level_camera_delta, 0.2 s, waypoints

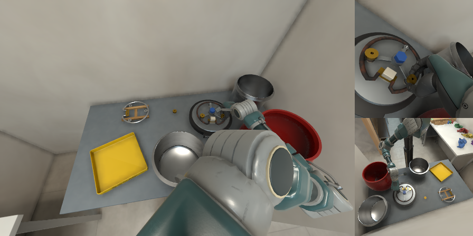R 268 630 439, 0 100 0, 2 0 100, 21, tips 16 29 124, 24 65 125, 6 66 125, -10 41 56, -22 41 52. Base. Head -48 56. Camera 733, 0 83 56, 100 0 0

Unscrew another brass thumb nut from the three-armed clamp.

R501500500499515500501t500500500i500501500m501501500r500500500l500499501 B500500500 E500500
